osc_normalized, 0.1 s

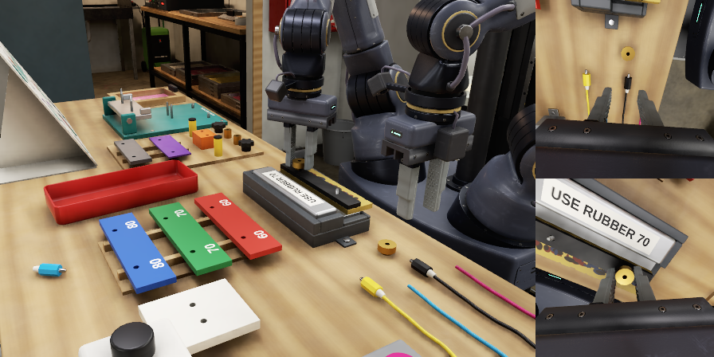R 341 -74 927, 0 0 -100, 56 -83 0, 26. L 334 207 961, 0 0 -100, -100 -3 0, 38. Base. Camera 786 613 1243, -44 -80 -40, -88 48 1

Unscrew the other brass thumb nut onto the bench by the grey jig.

[0.000, 0.000, 0.000, 0.000, 0.000, 0.094, 1.00, 0.000, 0.000, 0.000, 0.000, 0.000, 0.000, 0.31, 0.000, 0.000, 0.000]
